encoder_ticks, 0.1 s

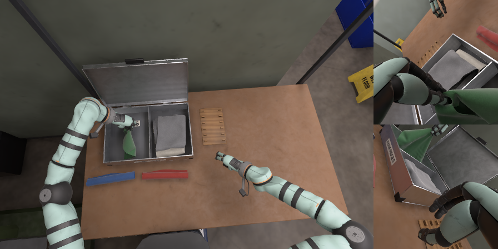R joints 102 96 -118 127 21 -2 70, 456 -240 962, 24 24 -94, 67 66 34, 28, tips 13 19 104, 18 60 105, 3 59 105. L joints 89 43 -58 53 145 -99 -32, 612 137 1044, 0 0 -100, 0 100 0, 0, tips 12 -34 106, 17 -44 106, 3 -42 106. Torso joints 237. Base. Camera 298 -72 1891, 34 -3 -94, -9 -100 0
3209,3142,702,3488,2286,2023,2840,28,13,19,104,18,60,105,3,59,105,3066,2541,1387,2648,3702,918,1689,0,12,-34,106,17,-44,106,3,-42,106,237,0,0,2048

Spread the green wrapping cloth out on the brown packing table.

3209,3143,702,3489,2286,2023,2840,28,12,18,104,18,60,105,3,59,105,3084,2536,1388,2640,3710,904,1705,0,13,-50,101,16,-33,102,4,-37,103,238,0,0,2048
